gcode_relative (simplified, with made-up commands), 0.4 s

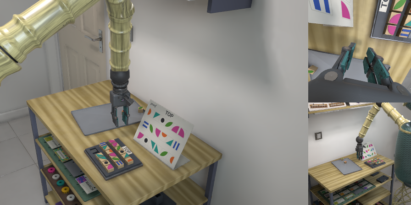R 660 -381 80, 0 0 -100, -73 69 0, 34. Base. Camera -412 -933 825, 83 30 -47, 36 -93 4

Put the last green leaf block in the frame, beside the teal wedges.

G91 G1 X87.5 Y1.8 Z0.5 A0.3 B0.0 C-8.0 S34.0
